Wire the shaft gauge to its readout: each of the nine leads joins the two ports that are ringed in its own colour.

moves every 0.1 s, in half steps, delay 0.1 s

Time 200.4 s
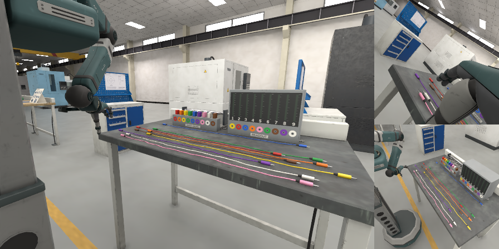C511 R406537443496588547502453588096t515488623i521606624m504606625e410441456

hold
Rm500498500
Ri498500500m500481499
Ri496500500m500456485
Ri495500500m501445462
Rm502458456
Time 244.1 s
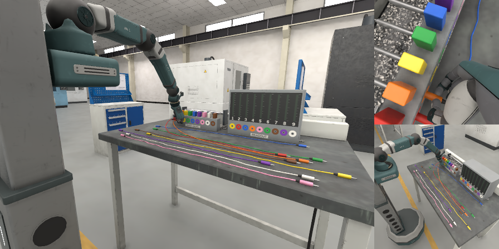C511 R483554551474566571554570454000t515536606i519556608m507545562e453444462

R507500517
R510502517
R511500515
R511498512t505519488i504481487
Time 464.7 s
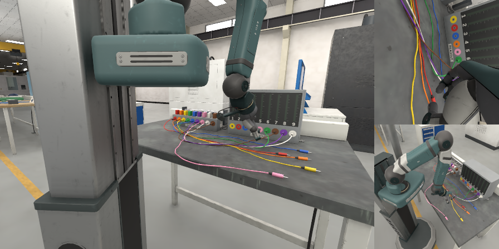C511 R566545402547586481530505595011t517528606i518566608m506543574e547409392

R494502481507510500500
R498502489503504500500
hold
hold
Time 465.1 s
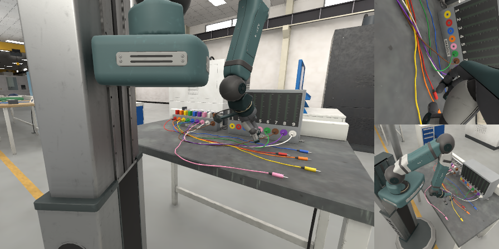C511 R565545398546587482536500593011t517528606i518566608m506543574e550412391

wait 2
B500500499
B499500490
B497500474
B495500456
R500498497 B494500444
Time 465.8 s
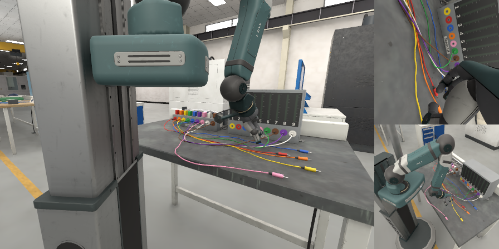C511 R566545395546587480539500592011t517528606i518566608m506543574e551412388

R500498497502502501500 B493500438
B493500438
R500500500500500500500 B493500445
B495500457
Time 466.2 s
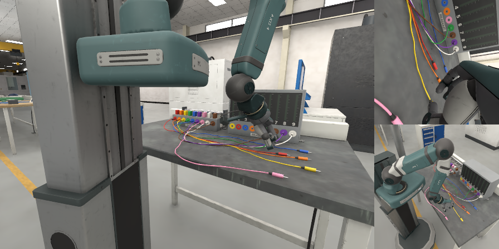C511 R570545378541587473556500583011t517528606i518566608m506543574e554411374

B497500474
B499500490
R500500503
hold
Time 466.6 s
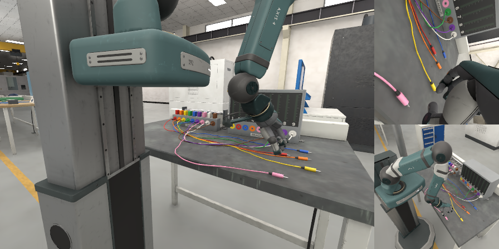C511 R571545369538587469563500578011t517528606i518566608m506543574e554411367

R500500500
hold
hold
R493512500
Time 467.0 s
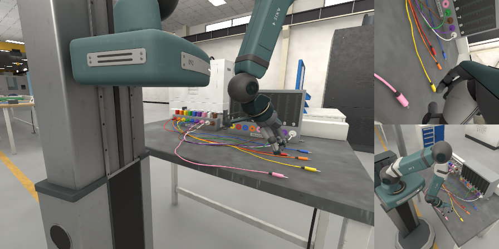C511 R571545369538587469563500578011t517528606i518566608m506543574e554412367

R487526498
R482534497500498500500
R482536497
R484530499
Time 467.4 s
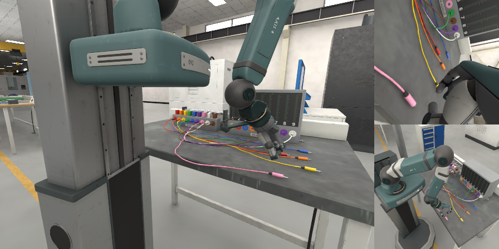C511 R568550369539587469562500578011t517528606i518566608m506543574e557418368

R488522499
R493512500
hold
hold
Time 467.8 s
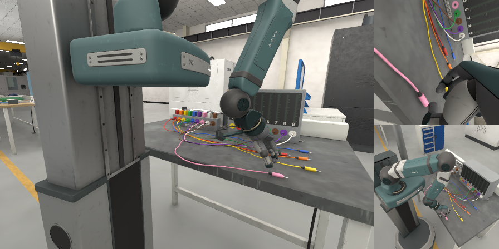C511 R566555369539587470562500579011t517528606i518566608m506543574e559424370

R507516500
R513530499
R511536498500502500500
R507536500
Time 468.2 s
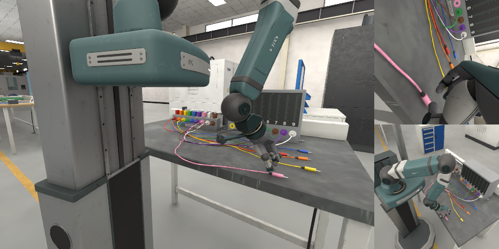C511 R567558369539587469562500578011t517528606i518566608m506543574e560428370

R504528501
R500518500t500505500i500495500
R500510500
R498508499
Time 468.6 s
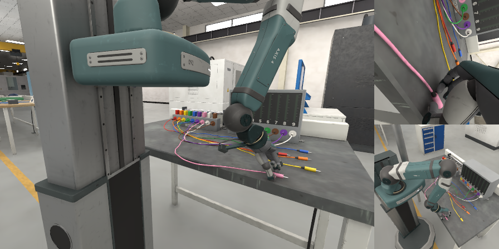C511 R568564369539587469563499578010t517529606i518565607m506543574e562434370

Ri500496500
Ri500496501
Rt500501501i500496501
Rt501502500i501496501
